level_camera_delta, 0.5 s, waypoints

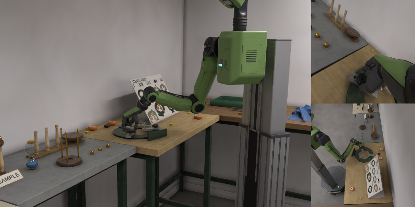R -129 497 1875, 0 100 0, -97 0 24, 14, tips 7 27 125, 22 67 125, 6 45 69, -10 42 61. Base. Camera 537, 0 18 98, 100 -1 0

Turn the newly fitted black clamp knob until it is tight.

R501500500500500500506t507494500i492505500m500500500r500500500 B500500500
